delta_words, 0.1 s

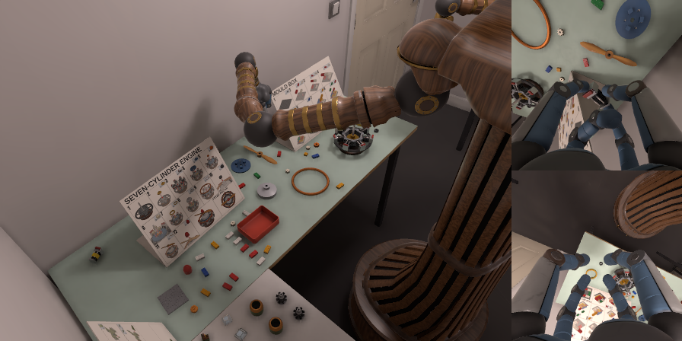R 651 849 1390, 0 100 0, -90 0 -44, 43, tips 0 -32 179, 32 0 179, 0 31 179, -32 0 179. L -49 967 1328, 18 98 8, -91 20 -37, 0, tips 0 27 179, 34 1 185, 0 26 113, -34 -1 185. Base. Camera 1965, -6 70 72, 100 9 0

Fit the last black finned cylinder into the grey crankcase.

R right 0 tipaway 0 close 1t500499500i500500500m500500500r500500500 L right 29 up 32 near 25 ccw 1t500500500i492500498m500500499r508500498 B500500500
